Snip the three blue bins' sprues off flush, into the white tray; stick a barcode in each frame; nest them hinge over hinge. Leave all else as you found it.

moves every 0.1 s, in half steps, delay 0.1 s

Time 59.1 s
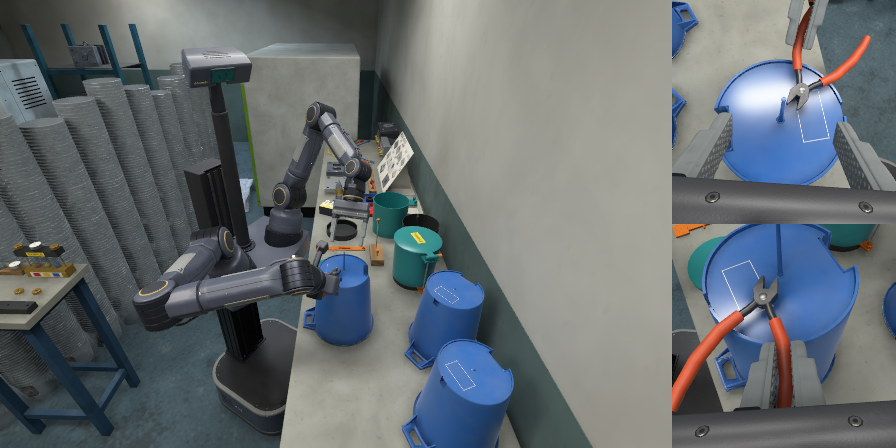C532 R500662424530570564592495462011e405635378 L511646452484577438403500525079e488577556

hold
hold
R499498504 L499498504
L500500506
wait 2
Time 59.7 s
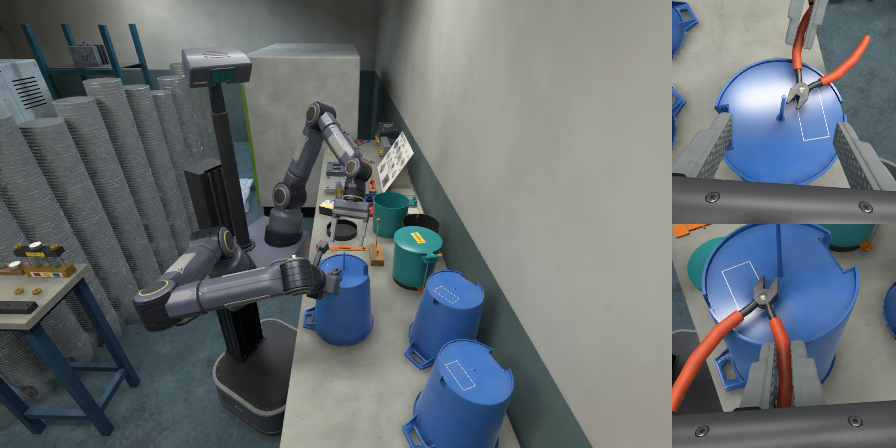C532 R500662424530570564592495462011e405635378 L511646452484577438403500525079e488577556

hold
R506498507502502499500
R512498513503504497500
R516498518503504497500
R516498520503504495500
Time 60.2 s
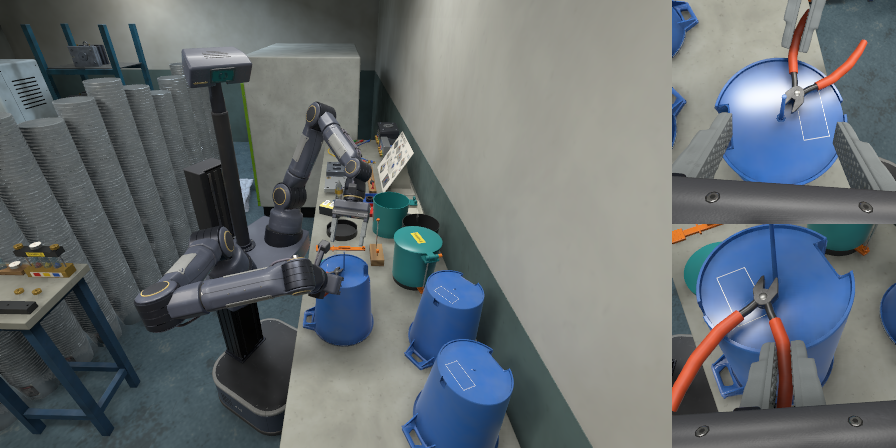C532 R502662426533569565591494460011e406636378 L511646452484577438403500525079e488577556

R516500518
R512500513
R507502508
R502504506502502499500
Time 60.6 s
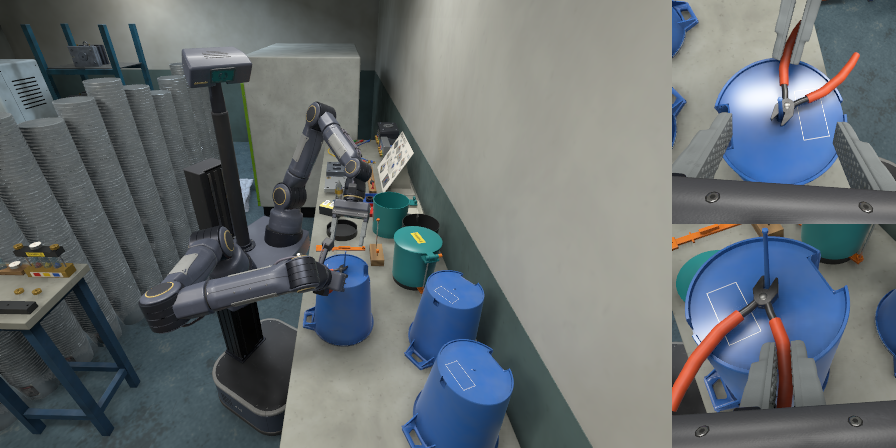C532 R505662429534568565591493459011e409636378 L511646453484577438403500525079e488577556

R497504503502506499500
R495502504500510500500
R493502504498512499500
R494500502498512499500
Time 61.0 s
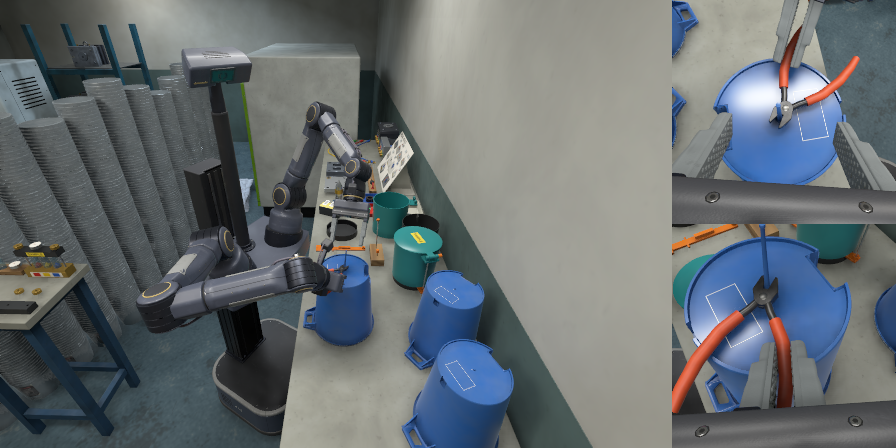C532 R504663430539567563588494453011e405636378 L511646453484577438403500525079e488577556

R496500501498508501500
R499500502497502503500
hold
R499500502496500501513
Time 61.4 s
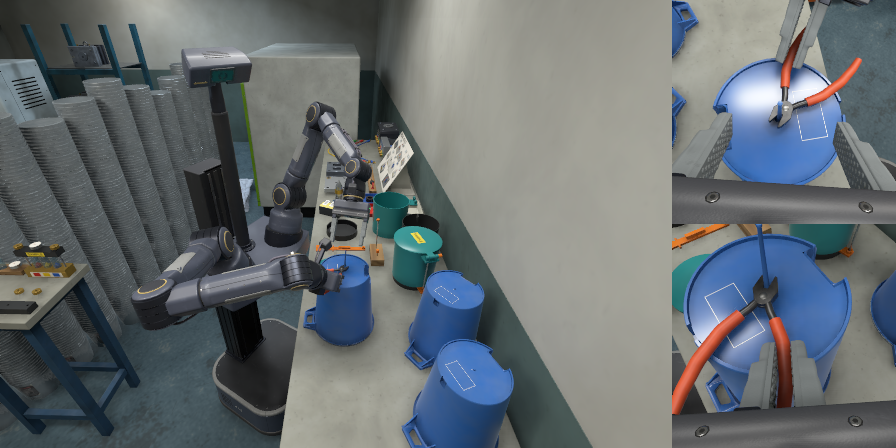C532 R504663430539569561587494451011e405634378 L511646452484577438403500525079e488577556

hold
hold
hold
hold
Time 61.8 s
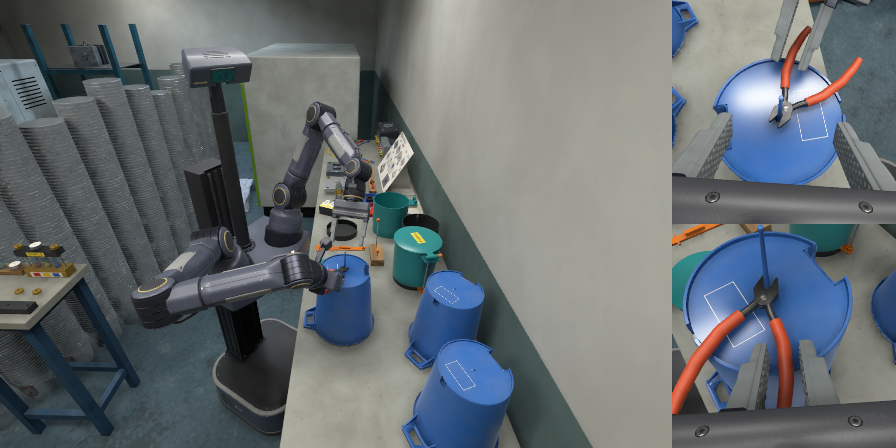C532 R504663430539569561587494451024e405633379 L511646452484577438403500525079e488577556

hold
R501496502 L498498501500500500470
R501490502 L498502499
R499482502500502500540 L498508494
R494476502500502500540 L497514490
R492474500500504500540 L494516487
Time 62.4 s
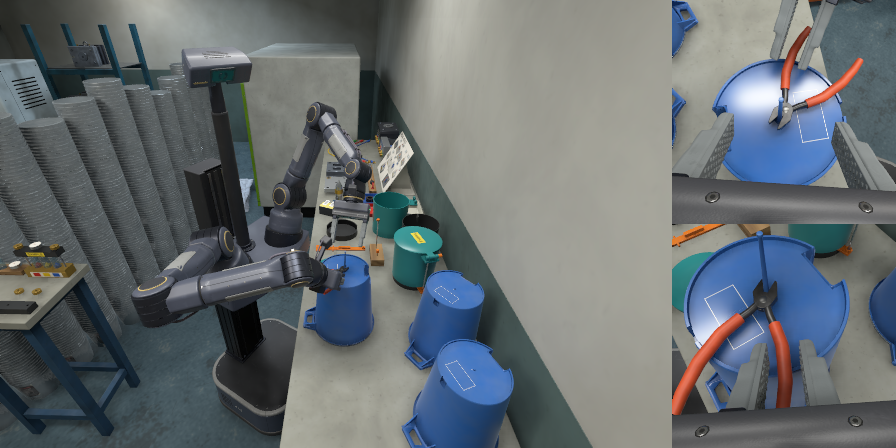C532 R504661430540569560586494450024e404632379 L511648451484577438403500525063e489577555

R483480499502508501540 L494518485
R472488498503514503540 L494520485
R465494496504520505540 L495520485
R463498496504522505540 L495518485500502500485
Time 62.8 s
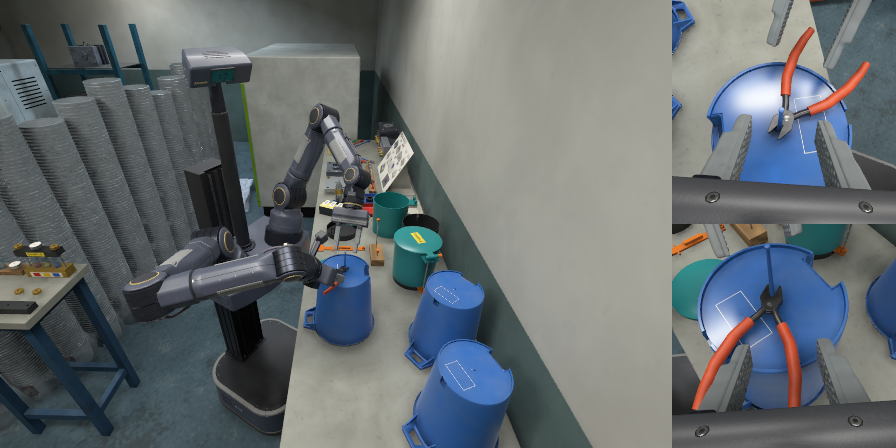C532 R500657429543569558582496443063e396628380 L510652448484577438403500525049e492578551

R463500496503520503540 L494518487
R467500495503518503539e451478517 L494516487500500500472
R474504497501514504500 L497512490
R485508500501508502500 L498506494
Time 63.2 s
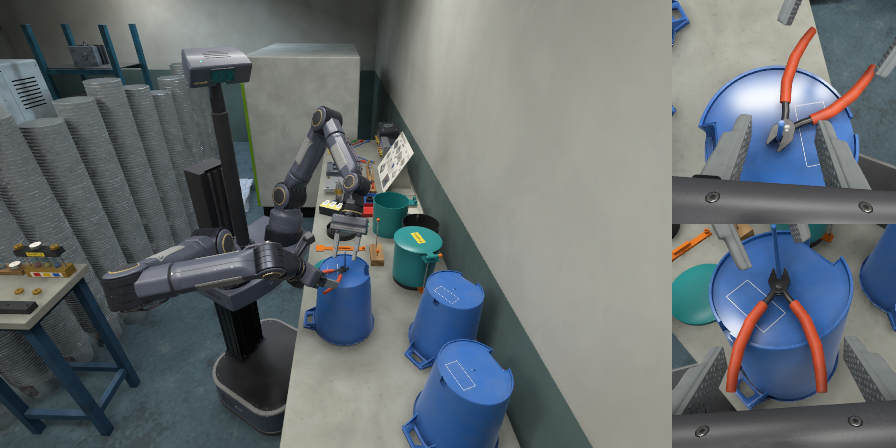C532 R492658427550569552573500431107e386623384 L509656444483577438403500526043e494579548

R492516502
R496524501 L499502502498500501478
R499528502 L499500502
R499526502
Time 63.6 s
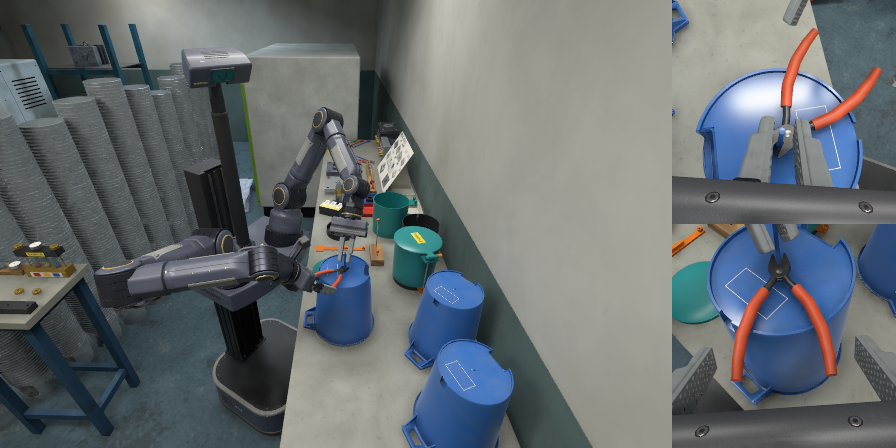C532 R491662427550569551571500430110e384625383 L509657443483576438403500526004e495580548

R499516502
hold
hold
R499498502500500500460
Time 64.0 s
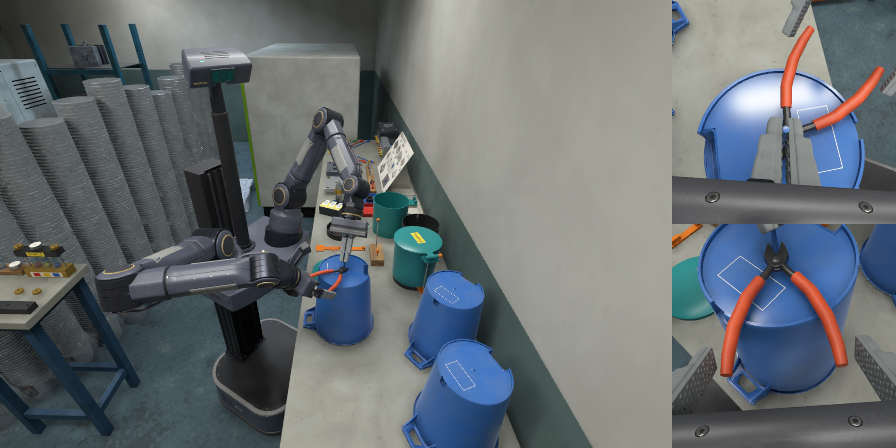C532 R491665427550569552571500430110e384627383 L509657443483576438403500526003e495580548

R499498502500500500460
R499498502500500500460
R499498502500500500460
R499498502500500500490
